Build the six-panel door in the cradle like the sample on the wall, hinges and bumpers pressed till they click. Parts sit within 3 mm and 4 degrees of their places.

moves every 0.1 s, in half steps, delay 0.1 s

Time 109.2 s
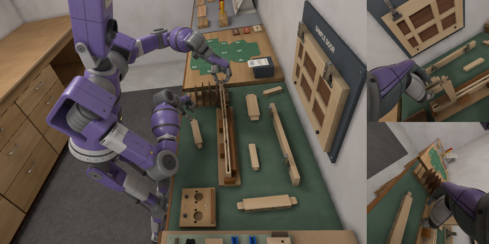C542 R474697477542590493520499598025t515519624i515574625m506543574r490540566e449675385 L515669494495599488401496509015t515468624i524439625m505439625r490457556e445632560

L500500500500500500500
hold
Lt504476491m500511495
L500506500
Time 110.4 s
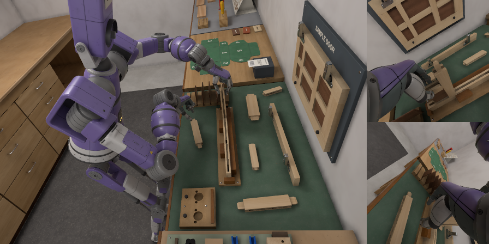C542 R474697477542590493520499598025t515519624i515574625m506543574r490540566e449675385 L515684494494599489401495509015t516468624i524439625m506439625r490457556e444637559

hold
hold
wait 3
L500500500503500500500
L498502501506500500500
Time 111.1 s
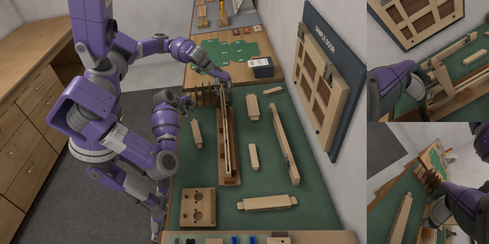C542 R474697477542590493520499598025t515519624i515574625m506543574r490540566e449675385 L515685494494599489401495509015t516468624i524439625m506439625r490457556e444638559

L500506500506500500500
L500508500
L500510500
L500512500
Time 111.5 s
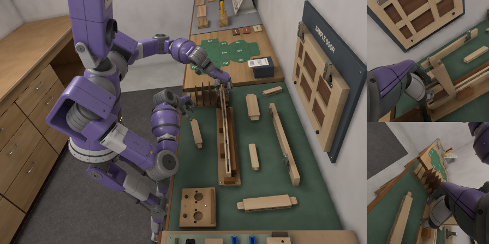C542 R474697477542590493520499598025t515519624i515574625m506543574r490540566e449675385 L515687494494600492401495509015t516468624i524439625m506439625r490457556e444639558

L500512500
L500512500
L500510500
hold
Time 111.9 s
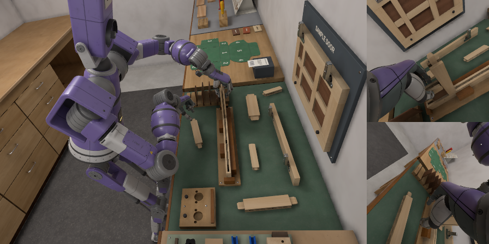C542 R474697477542590493520499598025t515519624i515574625m506543574r490540566e449675385 L515689494494600492401495509014t516468624i524439625m506439624r490457556e444640558

L500500500
hold
hold
hold
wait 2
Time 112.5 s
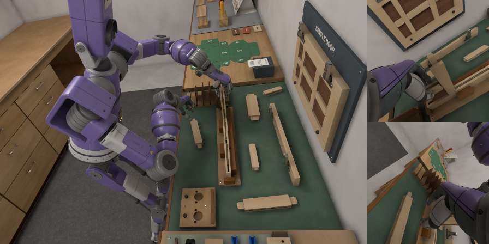C542 R474697477542590493520499598025t515519624i515574625m506543574r490540566e449675385 L515689494494600492401495509015t516468624i524439625m506439624r490457556e444640558

hold
Rt500499500i500502501m500500502
Rt500491501i501511502m499502516
Rt500480501i504521501m498517537
Rt500473499i506525499m497548547
Rt500478497i506519497m501558533
Ri505511497m502540513
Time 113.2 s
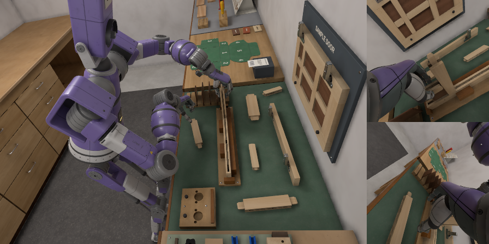C542 R474697477542590493520499598075t515496625i520599626m504573621r490540566e449675385 L515689494494600492401495509015t516468624i524439625m506439624r490457556e444640558

Rm502522501
Rt500498500i501502500
hold
hold
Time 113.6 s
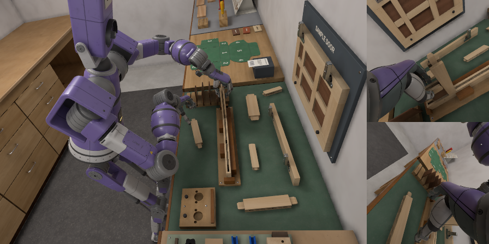C542 R474697477542590493520499598096t515488623i524606624m506605626r490540566e449675385 L515689494494600492401495509015t516468624i524439625m506439624r490457556e444640558

hold
hold
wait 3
R502502499503506503500t500508501i500492501m500496499 Lt502485496i498509498m500506498
R502504499504514507500t500514501i500486501m500490499 Lt500497500i500501500m500501500
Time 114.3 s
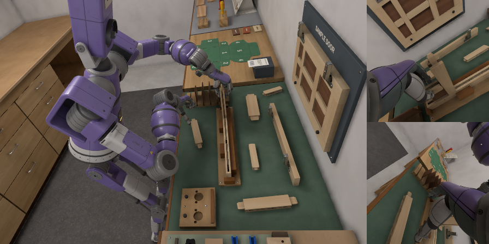C542 R474697477542590493520498598096t515488623i524606624m506606626r490540566e449675385 L515689494494600492401495509015t516469624i524439625m506439624r490457556e444640558

R502506499505524512500t500515501i500486501m500488500 Lt500501500i500499500m500499500
R504508499507532515500t500512500i500488500m500487500 Lt500501500m500499500
R505512496512540516500t500506500i500495500m500487500 Lt500501499i500498499m500498499
R505514493513544518500t500506500i500496500m500495500 L500498500t500502500i500497500m500497500
